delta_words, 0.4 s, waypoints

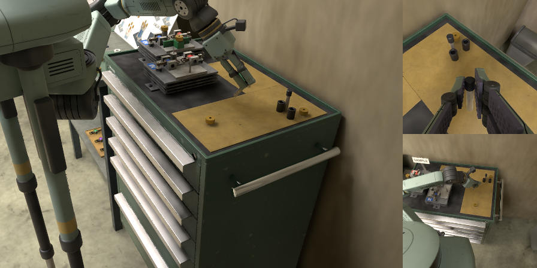R 141 442 923, 64 76 -16, -25 1 -97, 14. Base. Camera 545, 3 56 83, 100 -5 0

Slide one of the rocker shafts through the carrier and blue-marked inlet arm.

R left 66 down 5 away 29 tipaway 10 cw 19 tipleft 23 close 7 B500500500
